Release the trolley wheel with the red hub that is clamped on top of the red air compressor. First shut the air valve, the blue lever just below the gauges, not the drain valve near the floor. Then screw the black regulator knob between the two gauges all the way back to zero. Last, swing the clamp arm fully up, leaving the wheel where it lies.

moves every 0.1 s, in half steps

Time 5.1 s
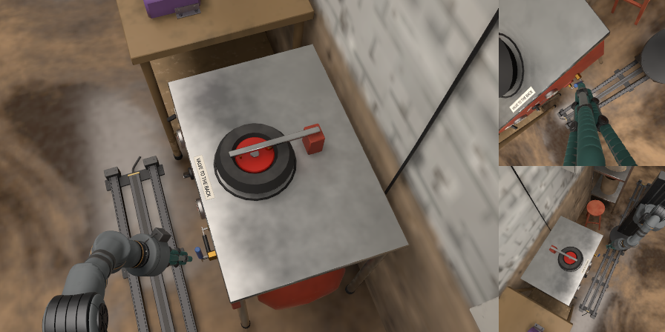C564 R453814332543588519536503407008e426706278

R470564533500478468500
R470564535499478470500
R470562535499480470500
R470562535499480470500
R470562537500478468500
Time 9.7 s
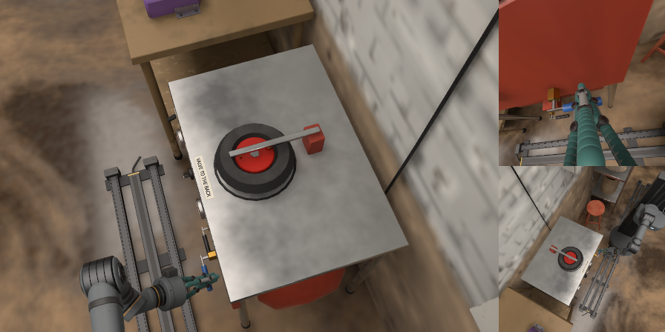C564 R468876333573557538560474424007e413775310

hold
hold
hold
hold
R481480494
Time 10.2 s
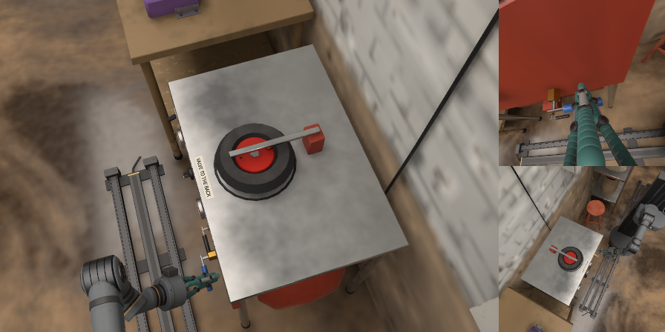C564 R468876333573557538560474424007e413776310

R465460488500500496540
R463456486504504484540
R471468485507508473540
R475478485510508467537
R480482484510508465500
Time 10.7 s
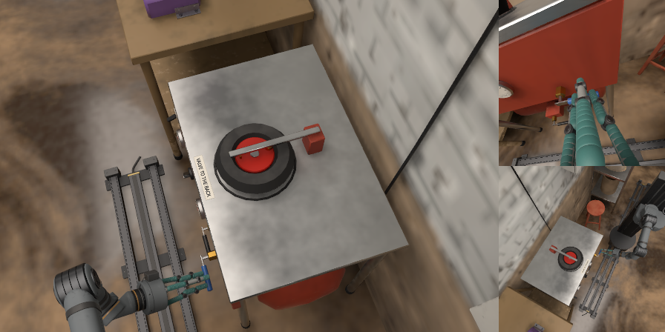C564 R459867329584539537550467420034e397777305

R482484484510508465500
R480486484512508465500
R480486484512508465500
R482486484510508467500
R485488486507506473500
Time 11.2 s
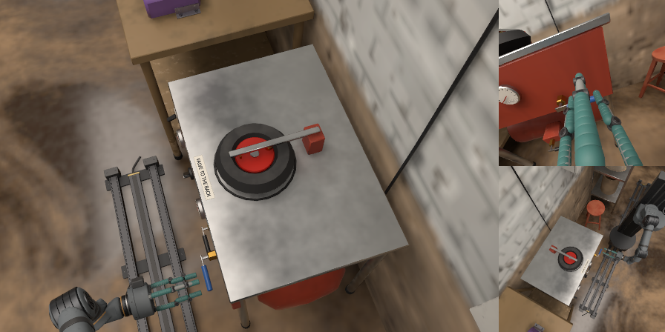C564 R454863324595507531531461413050e388797295

R489492491506504481500
R492496495503502490500
hold
hold
hold
B502500500
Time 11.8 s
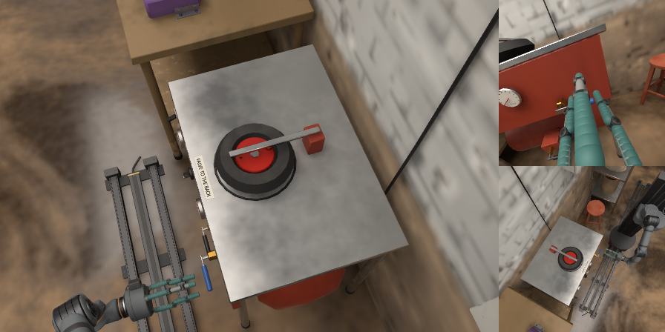C564 R453862323596501529527461412050e388804291

B509500500
B520500500
B531500500
R500502504 B540500500
B547500500
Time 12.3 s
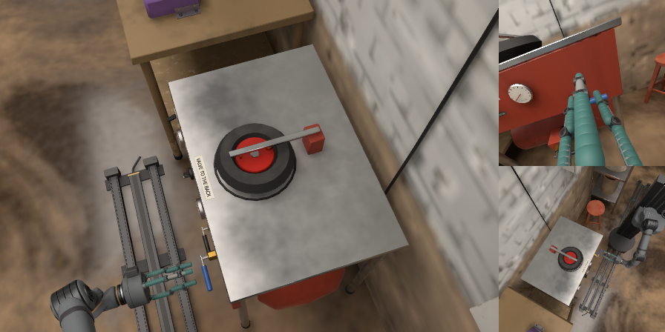C564 R449862334595501530528461412050e384804303

B554500500
B560500500
B565500501
B567500501
B567500500
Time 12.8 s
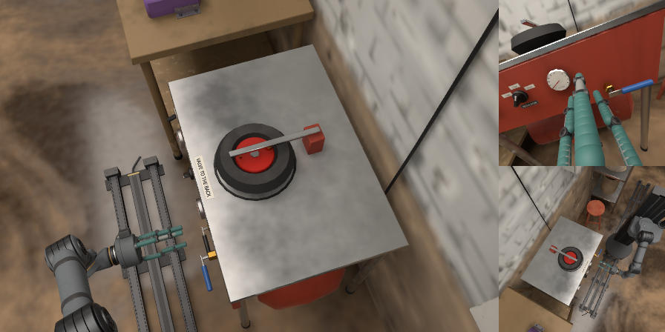C564 R439862366595501530528461412050e374804335

B566500500
B564500500
B559500500
B554500500
B547500500
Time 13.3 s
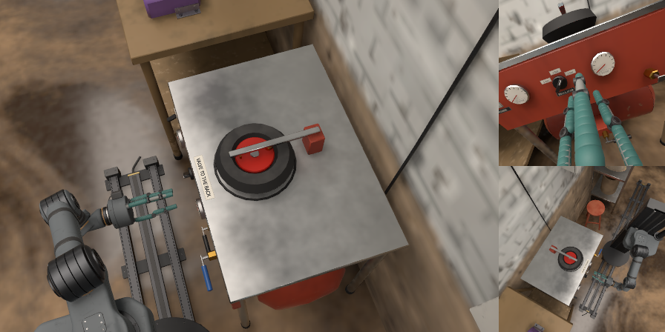C564 R429862399596501530527461412050e364804367

B538500500
B529500500
B519500500
B509500500
hold
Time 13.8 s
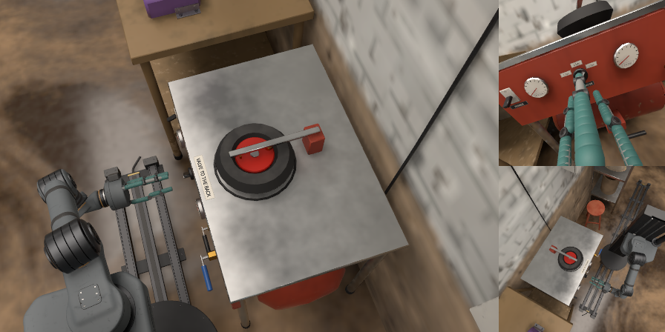C564 R424862412596501529527461412050e360804380

hold
hold
hold
hold
hold
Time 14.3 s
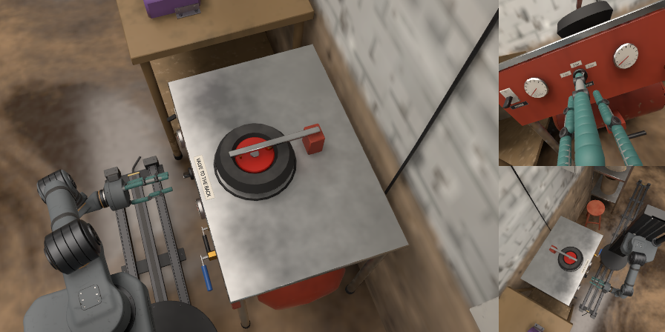C564 R425862412595501530528461412050e360804380

R517498506502500500500
R535496514504500500500
R546496519506500501500
R544496519506500501500
R541496515504500500500
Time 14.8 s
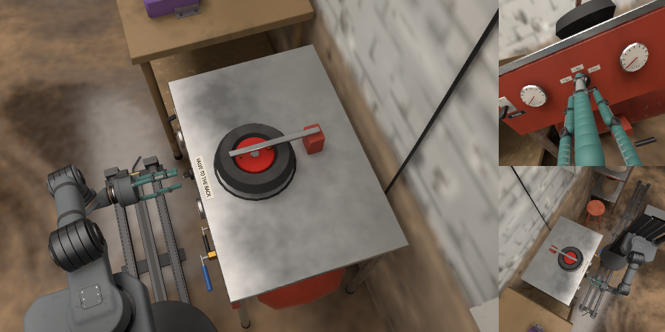C564 R433861415596500530528464411050e367803384

R535498512
R529500509
R525500507
R513500506
hold
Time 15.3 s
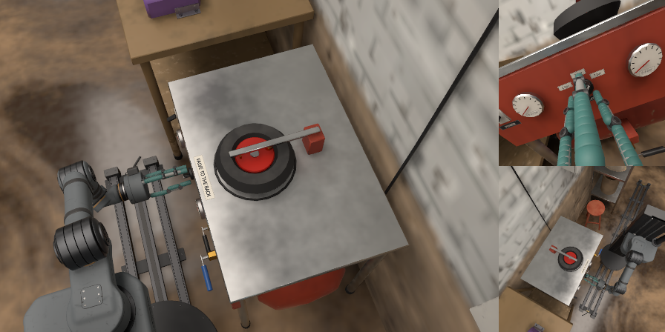C564 R441861418596500530528465410050e374803387

R500500500
R500500500500500500460
R500500500500500500460
R500500500500500500460
R500500500500500500460
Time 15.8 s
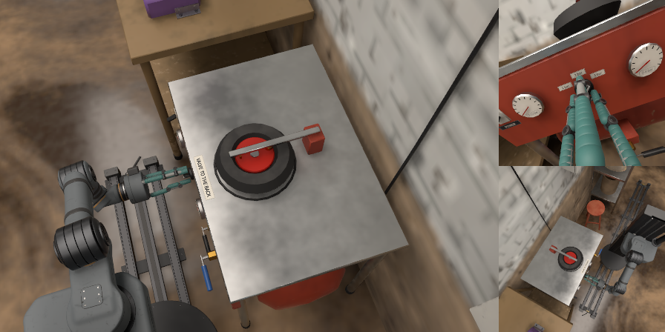C564 R441861418595500530528465411035e374803387

R500500500500500500465
hold
hold
hold
hold
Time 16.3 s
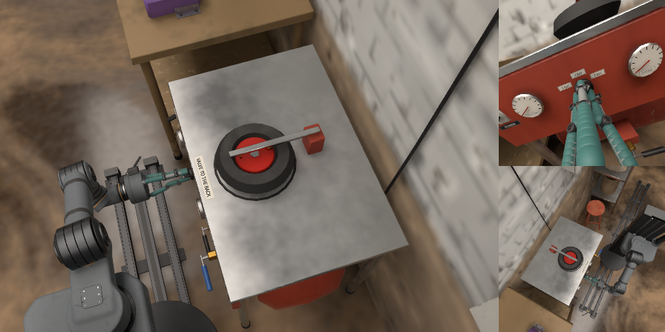C564 R441861418596500530528465410019e374803387

hold
hold
hold
R498500500485500494500
R498500502465500488500
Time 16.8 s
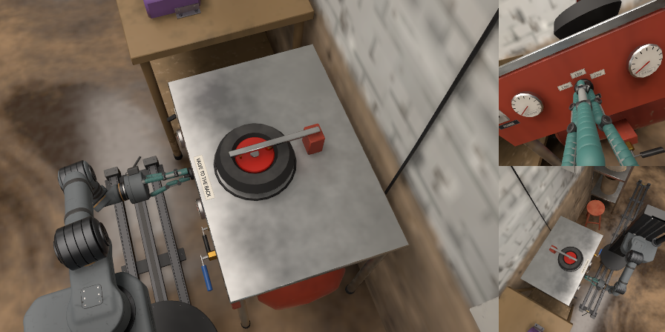C564 R441861418596500529527461412019e374803387

R498502502448498482500
R498502502434498479500
R498502502420498475500
R498502500413498472500
R498502500411498470500
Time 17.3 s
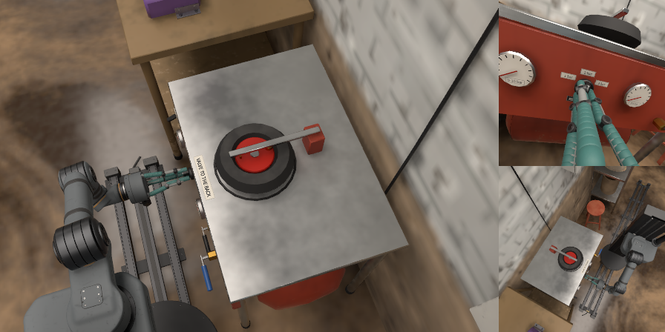C564 R441862418596500529514411456019e374804387

R498502500411498470500
R498502500414498472500
R498502500424498476500
R498502500438498479500
R498500500451498485500
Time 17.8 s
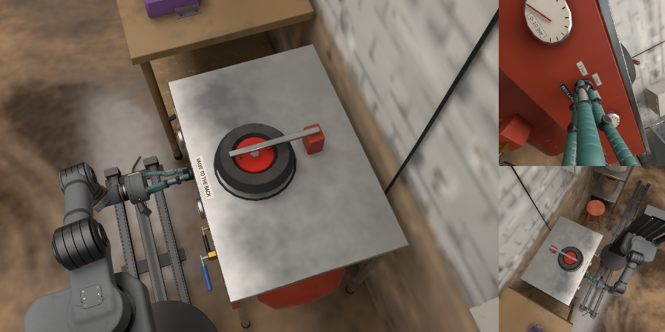C564 R441862418596500529492404528019e374805386

R498500500469498491500
R498500500481498494500
R498500500484498496500
R498500500484498496500
R498500500486498496500
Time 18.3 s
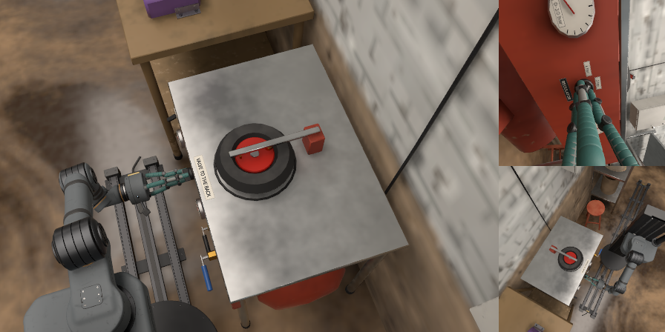C564 R441863417596500529486413547019e374805386

R498500500484498496500
R500500500500500500500
hold
hold
hold
hold
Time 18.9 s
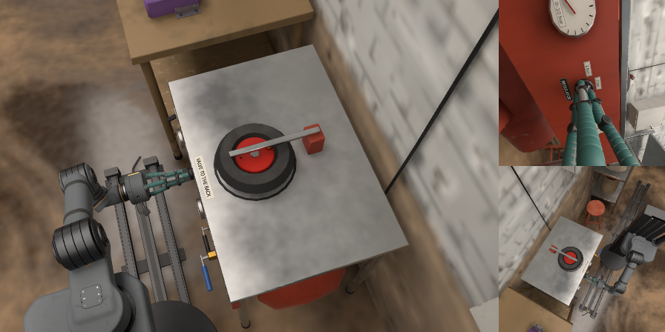C564 R441863417596500529486413548019e374805386

R500500500500500500523
hold
hold
hold
hold
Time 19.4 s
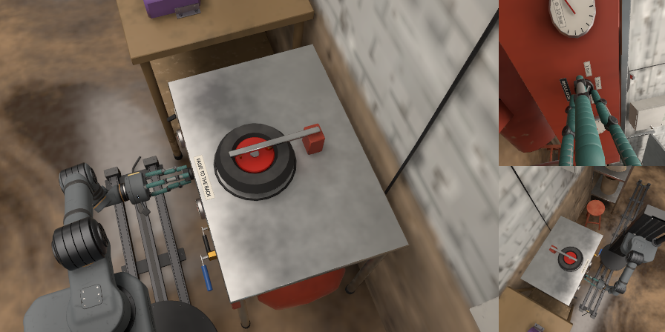C564 R441863417596500529486413548042e374805386

hold
R492500497500500500508
R473500491
R454490483498500502504
R450466476491498505500
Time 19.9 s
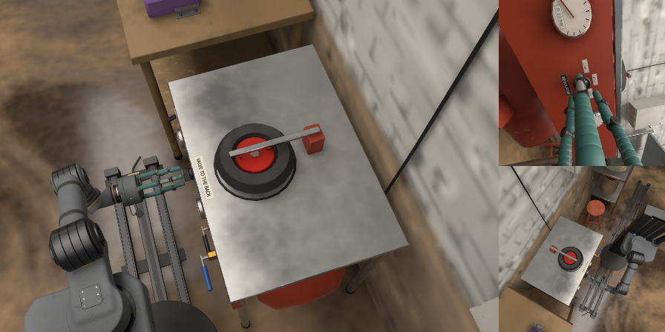C564 R434861415596501529486414549046e369803385

R462440476485496510500
R483418476480496514500
R497408475478496516500
R505402476476496515500
R509398477476498515500
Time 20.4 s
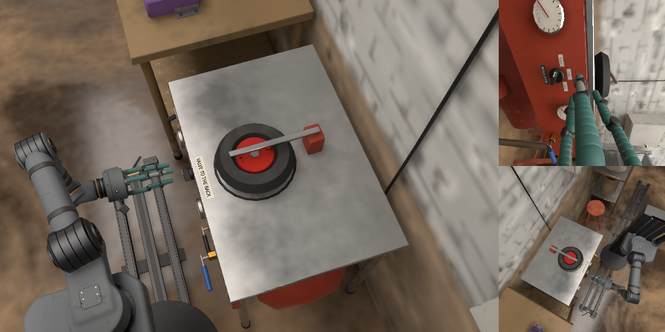C564 R430838409592521534494424564046e359768390

R515396477474498515500
R524400481474496515500
R542408484474494515500
R560416488474496513500
R575428496476496513500
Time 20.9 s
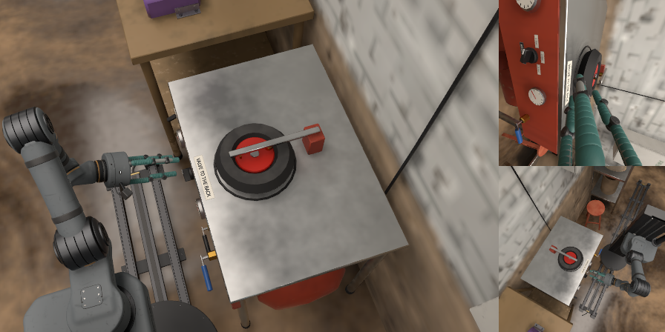C564 R441813405585544530501441581046e376725381

R586440501481496512500
R594450504483496510500
R596458509483496510500
R596464509485496510500
R590466508487494509500
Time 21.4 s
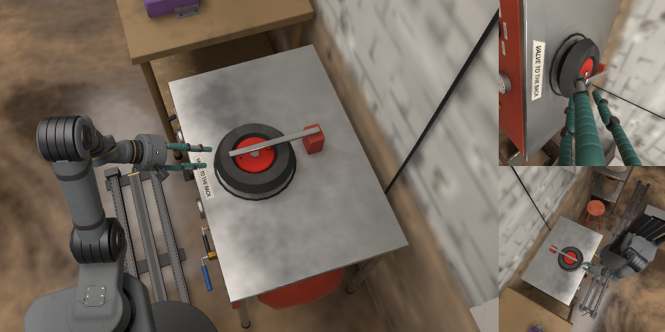C564 R466800406577558525504456590046e407705364

R570472508489496507500
R546482505494498503500
R522490504
R506496501500500500500
hold
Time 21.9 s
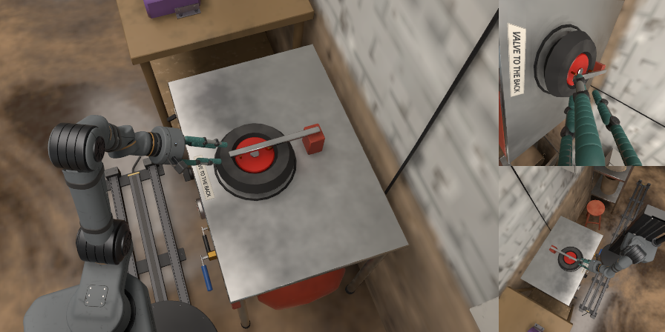C564 R475797406575562523504460592046e416702358

R500500500
R502502502
R513512506
R529524509
R539532514
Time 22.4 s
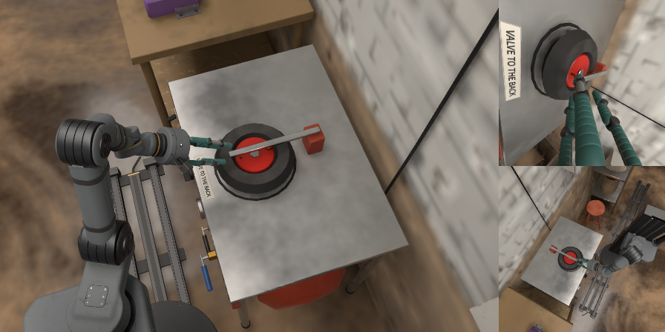C564 R479800408575561523504460592046e418703361

R542534517
R537530514
R529524509
R521520506
R517518506
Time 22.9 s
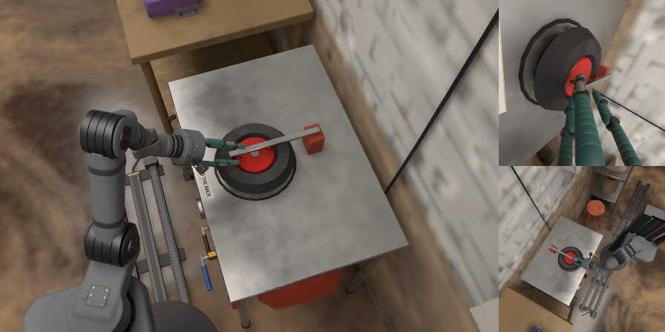C564 R488808411575561523504460592046e426708369

R512510503
hold
hold
R498500500500500500460
R500500500498500500460
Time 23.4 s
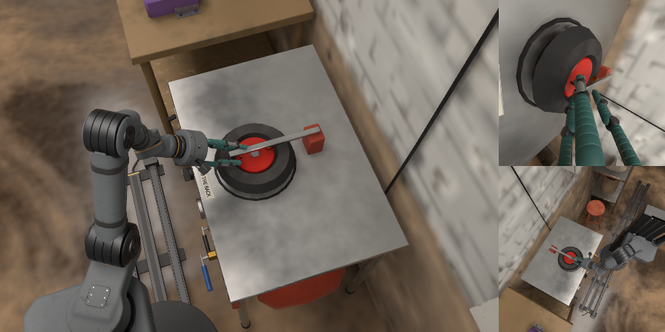C564 R489809411575561523504460592042e428709370

R500500500500500500460
R500500500500500500462
R500500500
hold
hold
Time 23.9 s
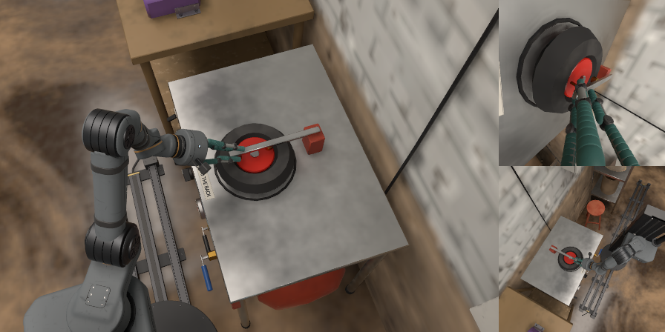C564 R489809411575561523504461592025e428709370

hold
hold
hold
hold
hold
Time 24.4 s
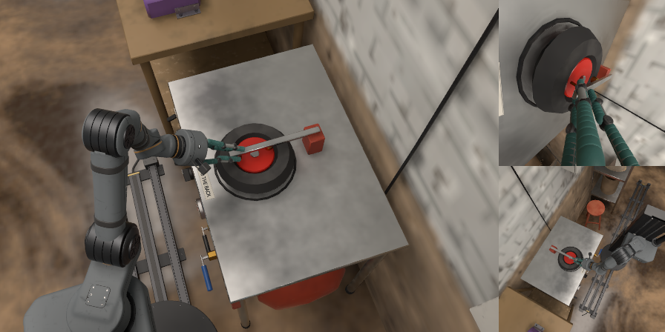C564 R489809411576561523504461592024e427710371

R502482500
R502462500500500500500
R508440503
R513424506503500492500
R523406509505500489500
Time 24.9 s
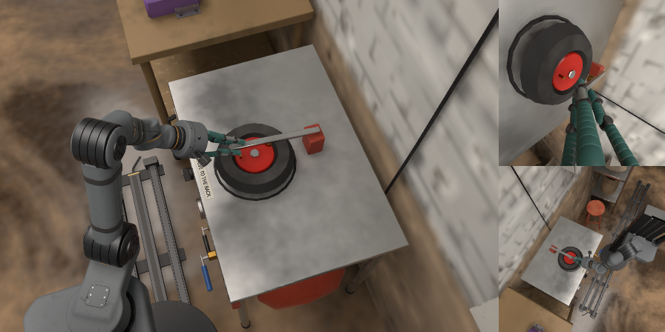C564 R490796411574563523504462592024e426704361

R533396512505500489500
R544396517505500489500
R554398520506500487500e510488463
R564404523506500487500
R572410526505500489500
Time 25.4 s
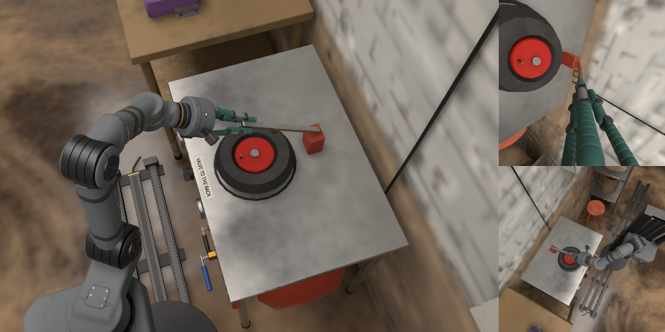C564 R500770414578559524503460592024e425699349

R581416529506500487500
R587424532506498487500
R593434532506498487500
R599442535504500486500
R605448538504500484500
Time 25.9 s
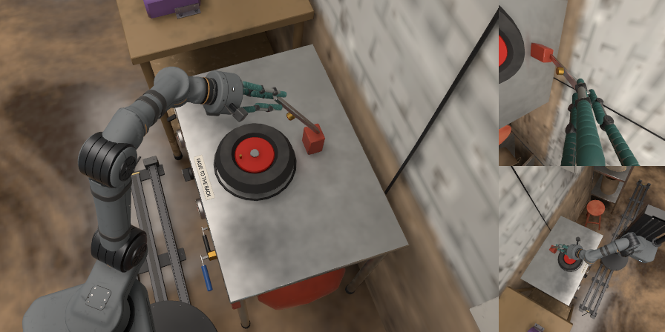C564 R520751421581553524500458591026e434700351

R610454538506500483500
R609464536506498481500
R607474536506498481500
R601482533506500483500
R593490532504500484500
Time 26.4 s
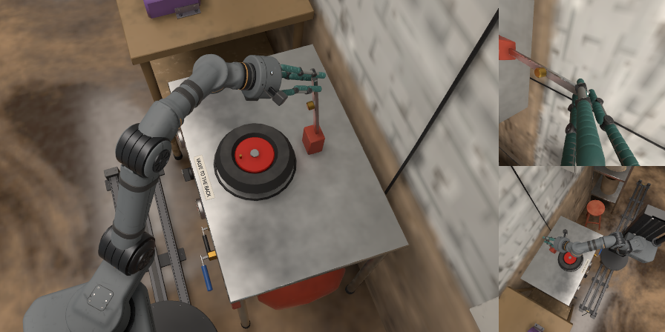C564 R544744428585545526496455589025e448707359

R578494527504500486500
R560496521503500488500
R537498512
hold
R511496505
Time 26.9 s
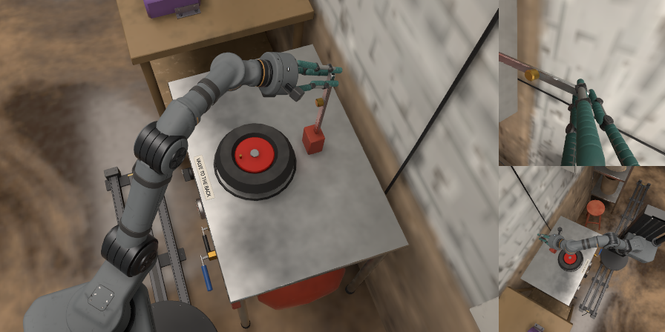C564 R553743431587542527495454589024e455713363

hold
hold
R510496503
R513498506
R517498506
R519498508
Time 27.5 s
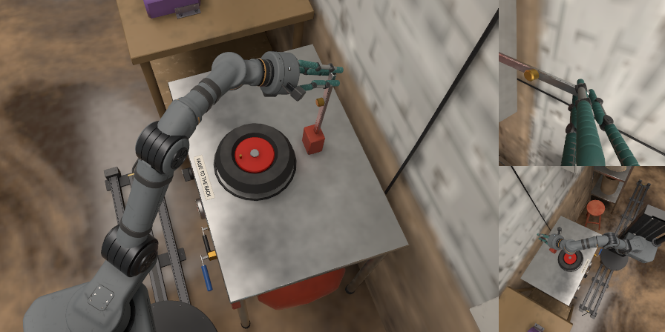C564 R554743431587542527495455589024e456713364

R521500508
R521500508
R521500508
R521500508
R525500509
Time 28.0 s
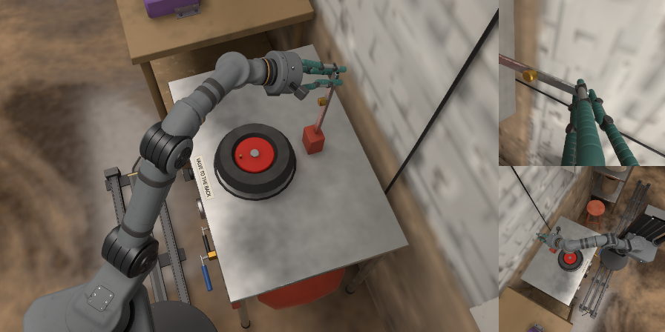C564 R556744432587542527495454589024e458715365

R506504503500500500500
hold
hold
hold
hold
hold
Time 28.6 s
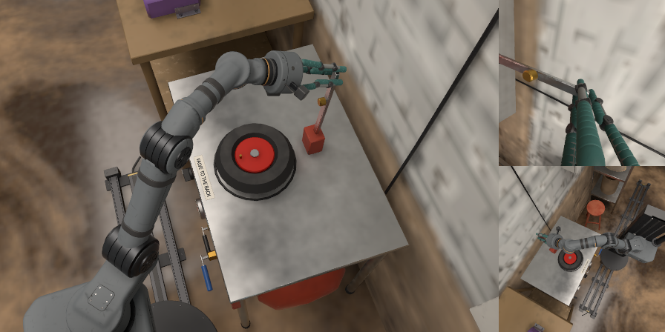C564 R556744432587542527495454589024e458715365

R502502500
hold
hold
hold
R502502500500500500516
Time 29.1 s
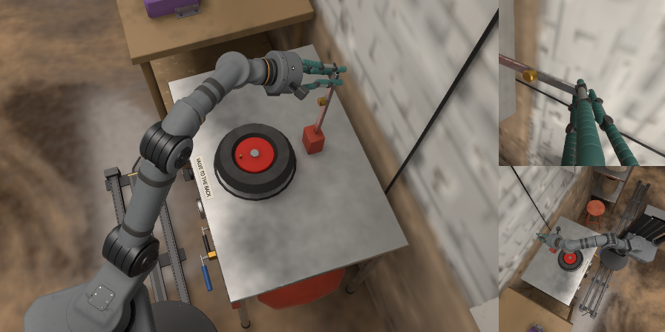C564 R556744432587542527495454589024e457714364

hold
hold
hold
R498498502500500500540
R486494498
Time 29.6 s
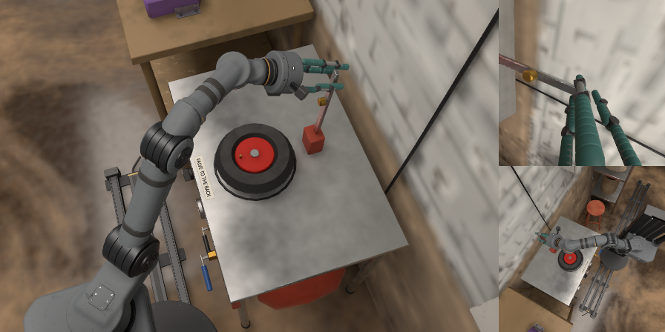C564 R556744432587542526495454589047e458714364

R467486490500500500540
R444476480500498502540
R425472468498498504540
R420476459495498508540
R419484453494496513533
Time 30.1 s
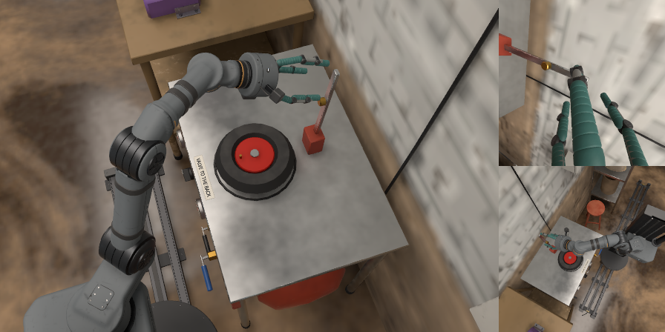C564 R538738425585545528494456589090e446705356

R419490451494494515500
R421490449494494515500
R432492456494496513500
R449496468495496510500
R470500483
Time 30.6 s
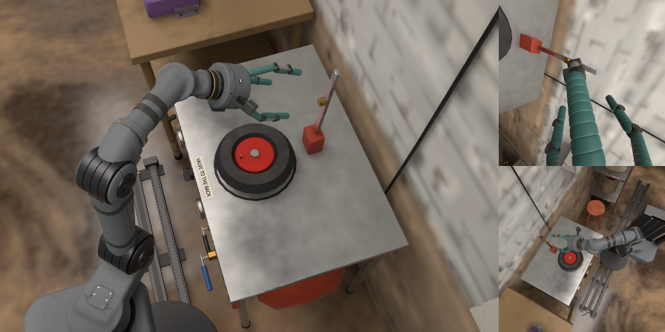C564 R520735414578555531494458591110e434698341

R489500493498500504500
hold
hold
hold
hold
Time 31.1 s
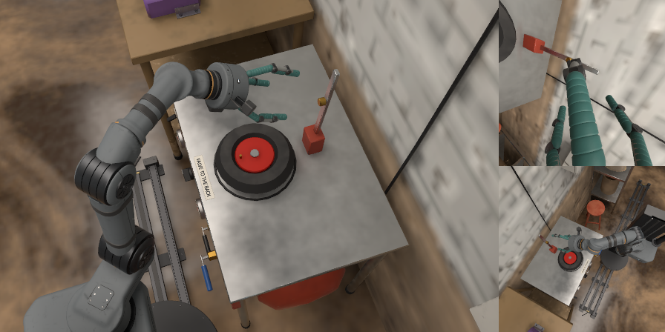C564 R520735413577556530494459591110e434698340

hold
hold
hold
hold
hold
